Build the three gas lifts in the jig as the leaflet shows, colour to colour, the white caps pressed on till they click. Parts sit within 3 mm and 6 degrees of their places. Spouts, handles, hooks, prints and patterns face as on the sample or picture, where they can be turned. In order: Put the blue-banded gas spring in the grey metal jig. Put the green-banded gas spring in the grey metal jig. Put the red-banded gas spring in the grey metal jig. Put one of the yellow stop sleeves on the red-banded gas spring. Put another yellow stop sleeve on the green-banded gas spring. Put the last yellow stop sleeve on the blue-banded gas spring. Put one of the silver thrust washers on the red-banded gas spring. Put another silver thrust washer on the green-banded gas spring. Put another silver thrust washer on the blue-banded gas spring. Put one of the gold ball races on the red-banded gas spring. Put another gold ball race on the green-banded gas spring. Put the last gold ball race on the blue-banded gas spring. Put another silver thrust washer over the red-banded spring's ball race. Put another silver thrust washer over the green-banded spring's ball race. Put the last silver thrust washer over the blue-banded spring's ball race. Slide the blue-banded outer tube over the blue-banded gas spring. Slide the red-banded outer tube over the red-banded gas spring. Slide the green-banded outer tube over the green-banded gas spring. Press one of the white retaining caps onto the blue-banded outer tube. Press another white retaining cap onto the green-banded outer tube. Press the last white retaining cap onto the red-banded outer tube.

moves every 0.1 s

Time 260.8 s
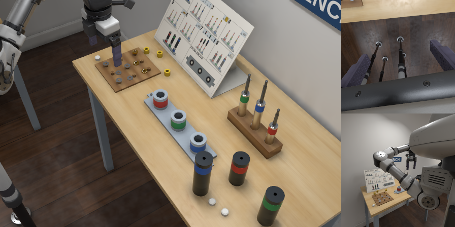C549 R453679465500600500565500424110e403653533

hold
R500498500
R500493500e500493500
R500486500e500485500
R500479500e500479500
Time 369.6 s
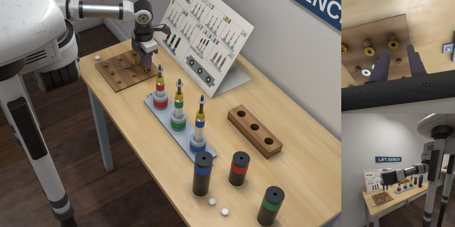C549 R475752535500600500554500416032e388680517

R493507508
hold
hold
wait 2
R500506500
R500512500
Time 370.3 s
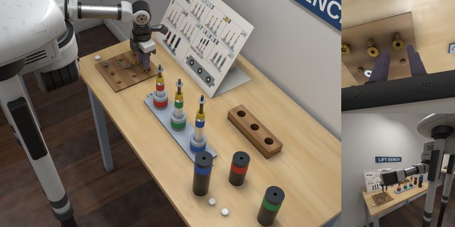C549 R474754537500600500554500416032e387681516

R500516500
R500516500
R500514500
R500511500
R500506500
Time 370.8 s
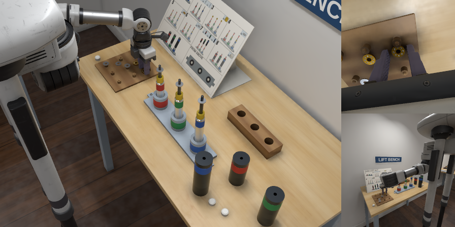C549 R474761537499600500554500416032e388684516

hold
hold
R500500500500500500468
hold
hold
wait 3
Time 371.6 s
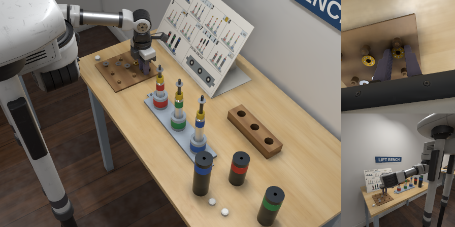C549 R474762537499600500554500416023e388684516

hold
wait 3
R500489500
R501477499e497490501
R503467495e498487502
R506462489e500485503
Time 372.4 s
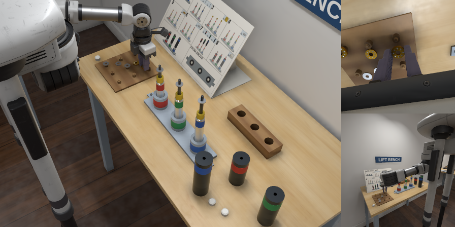C549 R474753536500600500554500416023e387681516

R512458479e504482505
R516456471e510480507
R519457465e514482508
R520459464
R520460464
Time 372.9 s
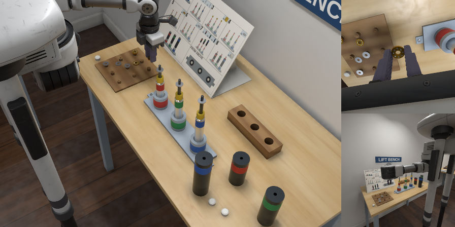C549 R483731521500600501554501416023e393671520

R519461463
R518462462
R516465462
R511474464
R506483467
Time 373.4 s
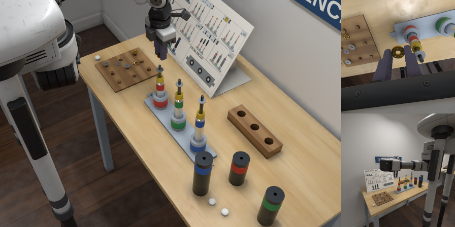C549 R492713502500600501554501416023e404661523

R502492472
R500497478
R500500488
hold
hold
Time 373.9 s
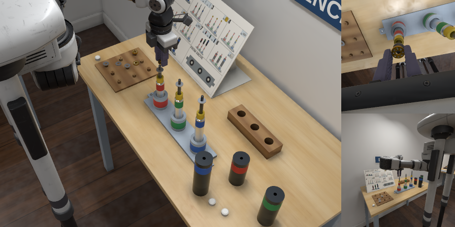C549 R492711492500600500554500416023e408660524

R500500500
hold
R498501499
R496502498
R496503498
R497504498
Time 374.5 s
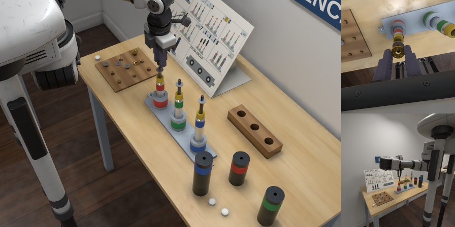C549 R491711492500600500554500416023e407660524

R498505499
R499506500
R500506500
R500506500
R500505499
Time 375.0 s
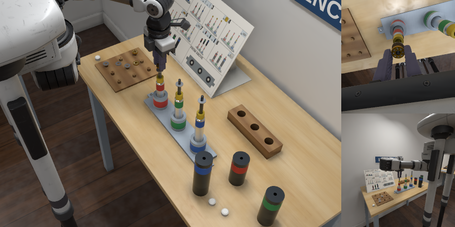C549 R491714491500600500554500416023e407661524

R500505500
R500506500
R500506500
R500506500
R500505500
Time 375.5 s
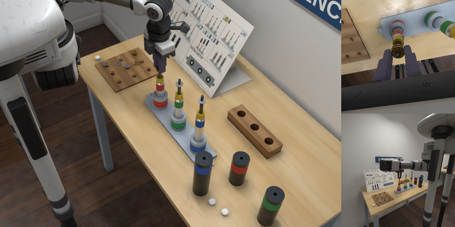C549 R491717491500600500554500416023e406663524

hold
R500500500
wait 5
R500500500500500500510
R500500500500500500509
hold
